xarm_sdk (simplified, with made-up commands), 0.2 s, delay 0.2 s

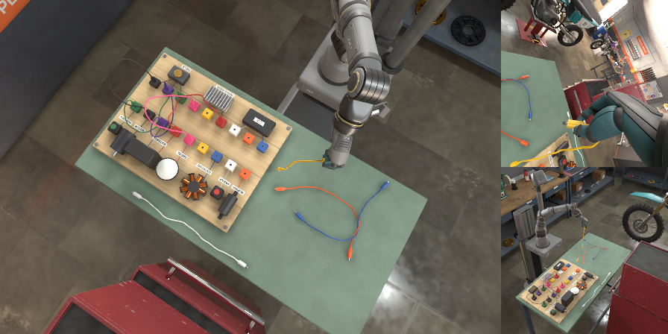R 508 117 368, 8 -21 -97, 92 39 -1, 0, tips 12 32 105, 15 50 107, 5 38 53. Base. Camera 787 75 1159, -20 -12 -97, -53 85 0
arm.set_servo_cartesian([508.1, 117.5, 368.1, -179.4, 12.9, 113.3])
arm.set_gripper_position(0)
arm.move_thumb(11.8, 31.6, 104.5)
arm.move_index(15.2, 50.1, 106.5)
arm.move_middle(5.5, 37.9, 52.7)
base.move(0.0, 0.0, 0.0)

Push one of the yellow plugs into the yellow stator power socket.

arm.set_servo_cartesian([507.9, 83.7, 286.9, -180.2, 27.7, 98.7])
arm.move_thumb(17.0, 53.6, 95.4)
arm.move_index(16.9, 26.9, 96.2)
arm.move_middle(5.5, 37.9, 52.6)
base.move(-0.1, -0.1, 0.0)
